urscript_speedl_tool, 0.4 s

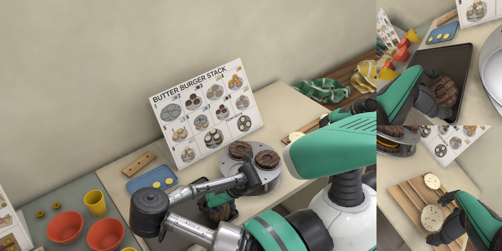R 450 991 1050, 0 100 0, -79 0 62, 80, tips 15 -1 124, 23 94 126, 6 94 126, -10 40 66, -21 39 59. L -10 1017 764, 0 100 0, 97 0 -23, 79, tips 15 -2 125, 24 -98 127, 6 -94 125, -10 -40 63, -21 -39 56. Base. Camera 1038, -7 64 76, 99 11 0

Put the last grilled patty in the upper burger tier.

speedl(in_tool([0.000, 0.000, 0.000, 0.00, 0.00, 0.00]), a=5) # right
rq_move(44) # right
set_thumb([0.000, 0.000, 0.000]) # right
set_index([0.000, 0.000, 0.000]) # right
set_middle([0.000, 0.000, 0.000]) # right
set_ring([0.000, 0.000, 0.000]) # right
set_little([0.000, 0.000, 0.000]) # right
speedl(in_tool([-0.001, -0.001, -0.010, 0.00, 0.00, 0.00]), a=5) # left
rq_move(87) # left
set_thumb([-0.003, 0.003, -0.002]) # left
set_index([0.000, 0.000, 0.000]) # left
set_middle([0.000, 0.002, -0.002]) # left
set_ring([0.000, 0.001, -0.007]) # left
set_little([-0.002, 0.000, -0.004]) # left
set_base([0.000, 0.000, 0.000])
